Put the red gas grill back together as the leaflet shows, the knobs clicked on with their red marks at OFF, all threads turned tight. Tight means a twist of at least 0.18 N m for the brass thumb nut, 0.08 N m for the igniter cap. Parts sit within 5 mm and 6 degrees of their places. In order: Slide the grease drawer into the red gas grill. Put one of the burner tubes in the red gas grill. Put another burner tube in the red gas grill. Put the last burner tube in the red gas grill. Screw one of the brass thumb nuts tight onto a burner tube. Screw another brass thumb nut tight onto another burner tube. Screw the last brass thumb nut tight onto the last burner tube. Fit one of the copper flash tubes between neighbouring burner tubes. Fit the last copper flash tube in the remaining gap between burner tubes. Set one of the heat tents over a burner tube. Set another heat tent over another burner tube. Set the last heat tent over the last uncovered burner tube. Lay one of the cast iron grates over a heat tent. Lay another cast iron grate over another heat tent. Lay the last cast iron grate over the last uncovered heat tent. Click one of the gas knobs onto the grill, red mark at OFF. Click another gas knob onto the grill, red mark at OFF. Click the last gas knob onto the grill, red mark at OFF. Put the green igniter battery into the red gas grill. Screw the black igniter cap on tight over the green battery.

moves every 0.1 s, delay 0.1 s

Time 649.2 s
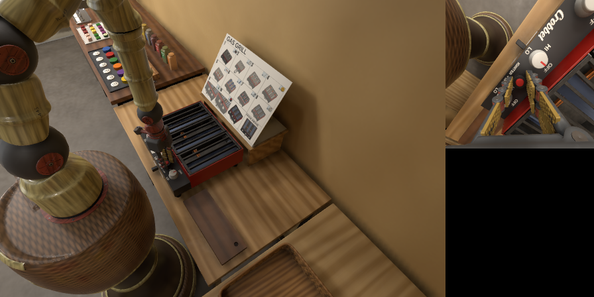C552 R442712398500600499539501592029e435538390

R500498499501519500500
hold
hold
R500498499501509500500
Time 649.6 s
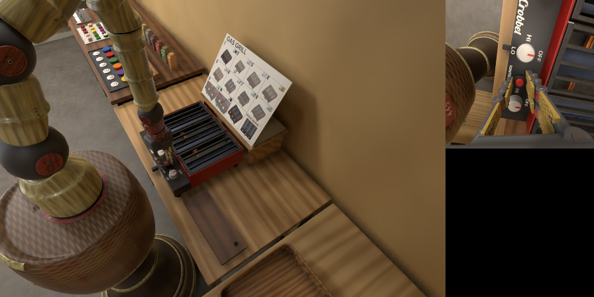C552 R442712398500600500569500572028e435539389

R500498499501515500500
R500498499500513500500
hold
hold
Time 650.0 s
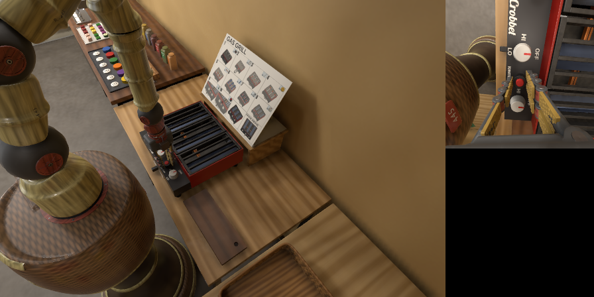C552 R442712398500600500578500563028e435539389

R500498499501502500500
hold
hold
hold
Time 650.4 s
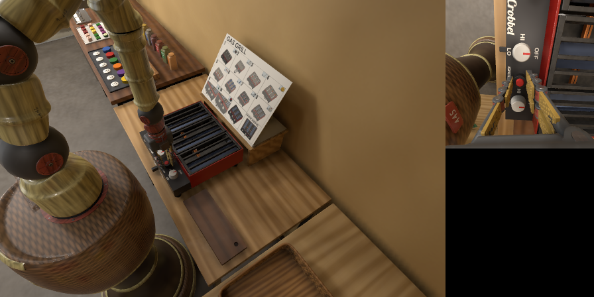C552 R442712398500600499579501562028e436539389

R500498499501508500500
R500498499501515500500
R500498499501513500500
hold
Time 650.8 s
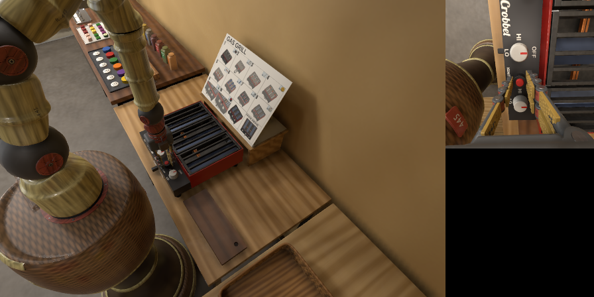C552 R442712398500600500585501552028e436539389

hold
R500498499500502499510
R500498499500502499506
hold
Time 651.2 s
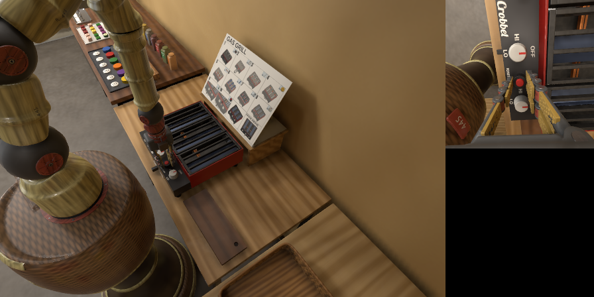C552 R442712398500600499586500551028e436539389

hold
hold
hold
hold
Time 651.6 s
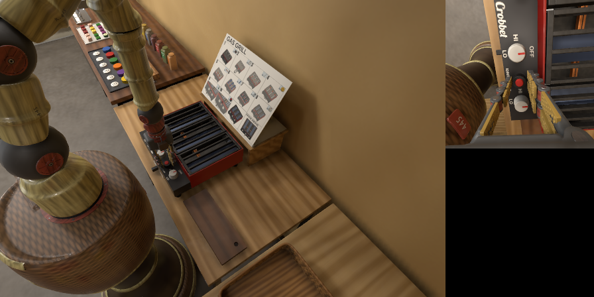C552 R442711398500600499587500550034e435538389

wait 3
R499499497
hold
hold
R500499499
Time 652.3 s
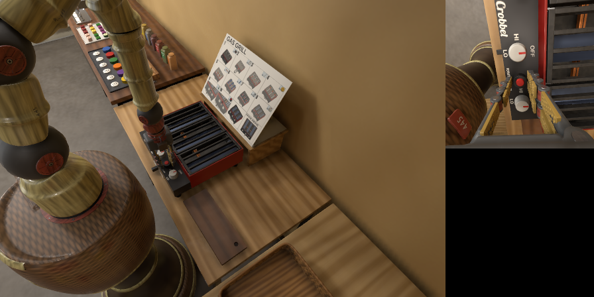C552 R442712398500600499587500550034e435538389

hold
hold
R500489498
R500481498
R500483499
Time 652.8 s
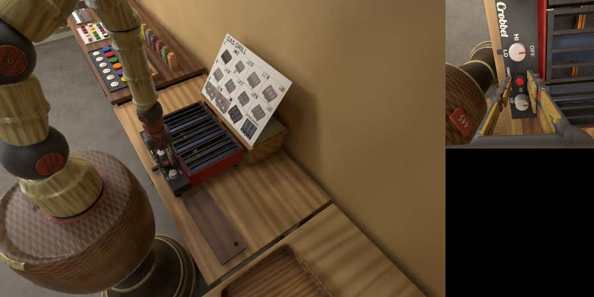C552 R442709398501600500587500550034e435537389

hold
hold
hold
hold
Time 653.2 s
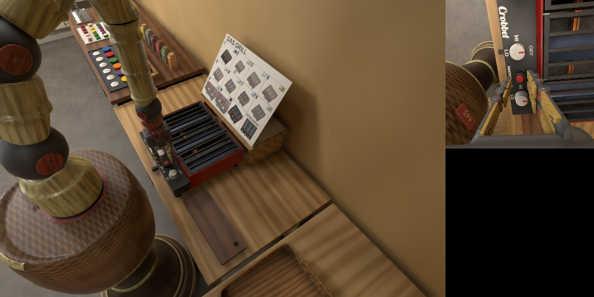C552 R442707398500600499587500550034e435533389

hold
R499499498501500500500
hold
hold
hold
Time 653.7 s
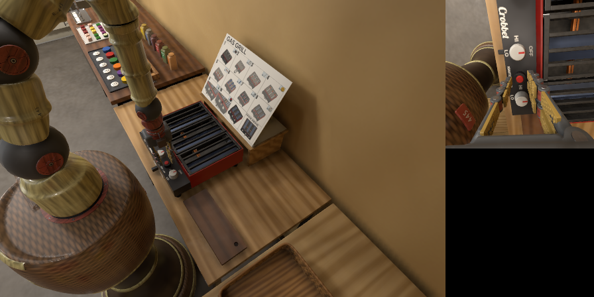C552 R442707398500600500587500550034e434534388

hold
R500499499
hold
hold
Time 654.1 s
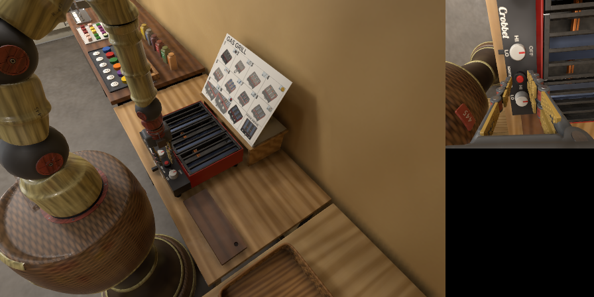C552 R442707398500600500587500550034e434534388

R500491498500500500536
R500475499
R500461499e485467479
R499457498e474467465
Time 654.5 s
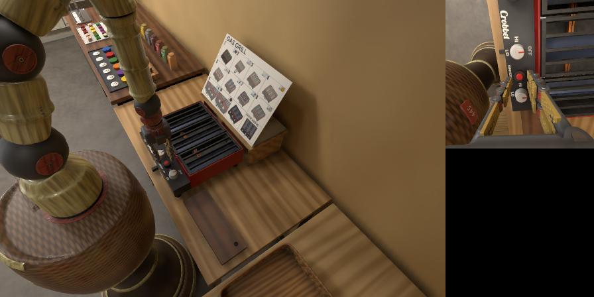C552 R442700398501600500587499550034e434530388

R499458497e471472461
R498462497e475477466
R496461499e473476462
R491464500e477478466
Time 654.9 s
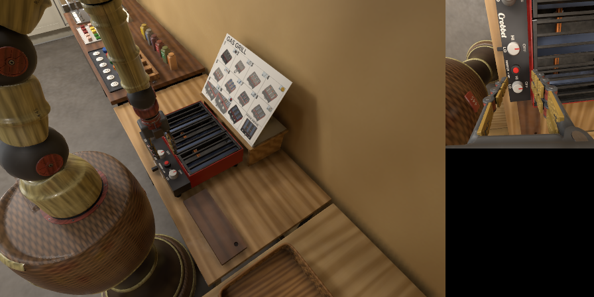C552 R445691398507600501587494549057e429521381

Re485488474
Re494496484
Re502502492
Re504504494
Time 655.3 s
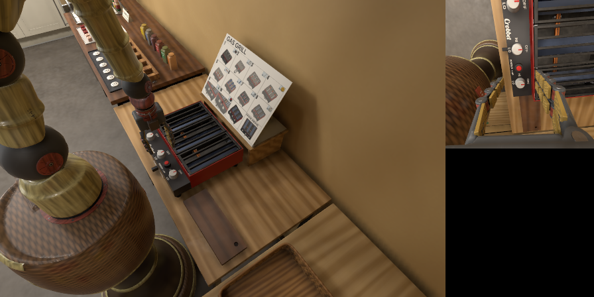C552 R442684398505600500587496550070e422515374

R501498499501500505500
R500497498e523495511
R500499499500500500500
hold
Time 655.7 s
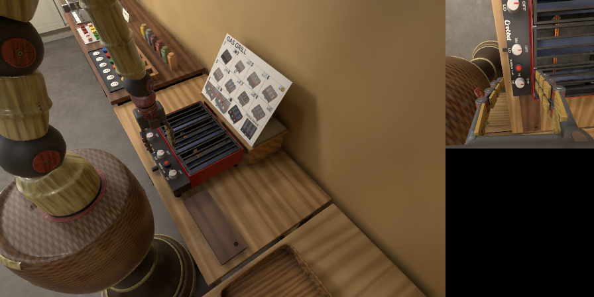C552 R442684398503600500587498550070e426512378

R499496499
hold
hold
hold
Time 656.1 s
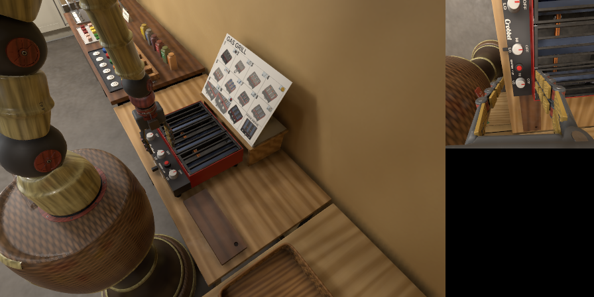C552 R442684398504600499587497550070e426512379

hold
hold
hold
hold
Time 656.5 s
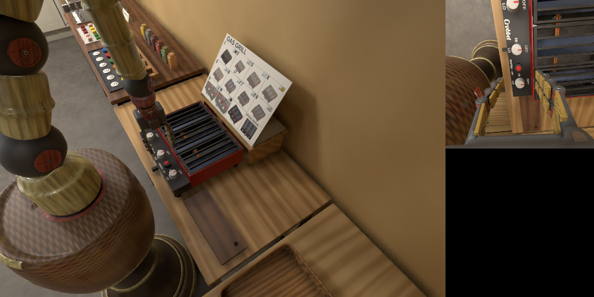C552 R442684398504600499587497550070e426513379

hold
hold
hold
hold
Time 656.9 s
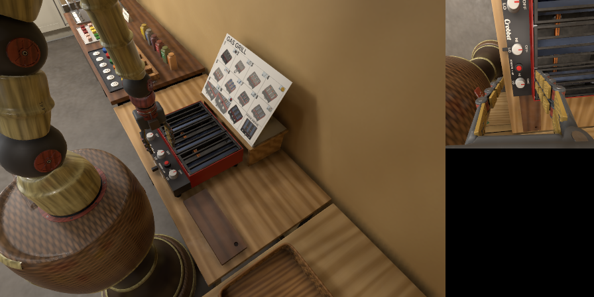C552 R442684398504600499587497550070e426512379

done
